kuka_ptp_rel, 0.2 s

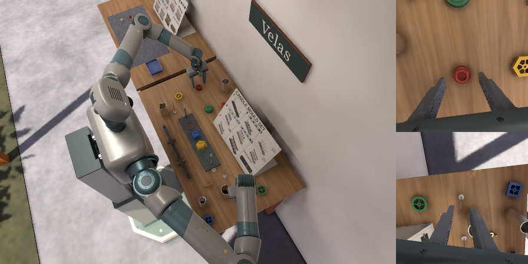R joints 91 73 -111 132 77 -75 -14, 415 -372 1003, 0 0 -100, -97 26 0, 34. L joints 90 56 -123 97 86 -57 -48, 568 412 903, 0 0 -100, -100 0 0, 70. Torso joints 844. Base. Camera 166 -588 2335, 15 43 -89, 90 -44 -6

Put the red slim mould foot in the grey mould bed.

L: PTP_REL {A1 -1.68, A2 -0.99, A3 -0.01, A4 -1.09, A5 -1.05, A6 0.97, A7 1.17}
